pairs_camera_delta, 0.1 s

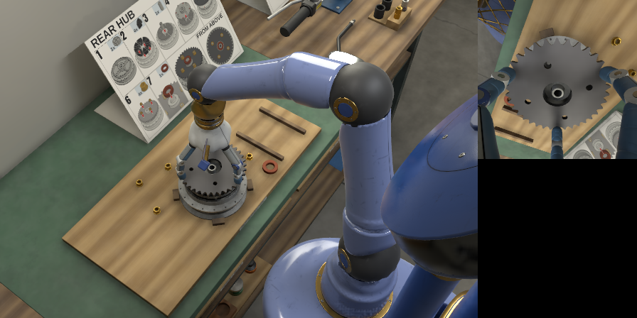R -60 9 1274, 0 60 80, -81 -47 35, 125, tips 0 -70 147, 62 34 146, -62 35 146. Camera 1157, 0 -60 -80

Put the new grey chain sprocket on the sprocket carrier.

position x=+0 y=+6 z=+6 rotation rx=+0.5 ry=-0.7 rz=-0.1 grip=-14 thumb thumb_x=+0 thumb_y=+39 thumb_z=-2 index index_x=-51 index_y=-28 index_z=-7 middle middle_x=+51 middle_y=-28 middle_z=-7
